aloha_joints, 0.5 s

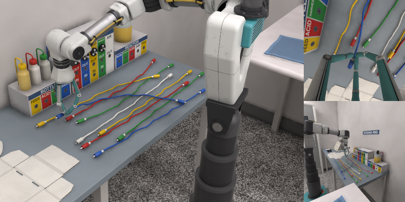R joints 82 13 -106 84 82 -72 -89, 602 33 846, 2 -1 -100, -95 30 -2, 4, tips 0 -8 200, 8 5 200, -1 7 197. Torso joints 428. Base. Camera -275 1092 1795, 37 -75 -55, -89 -46 3
[1.429, 0.224, -1.845, 1.459, 1.423, -1.253, -1.557, 0.02, 0.000, -0.008, 0.200, 0.008, 0.005, 0.200, -0.001, 0.007, 0.197, 0.428, 0.000, 0.000, 0.000]

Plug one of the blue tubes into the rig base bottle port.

[1.447, 0.323, -1.813, 1.543, 1.397, -1.289, -1.140, 0.00, 0.000, 0.000, 0.197, -0.001, -0.001, 0.196, -0.003, 0.001, 0.197, 0.428, 0.000, 0.000, 0.000]
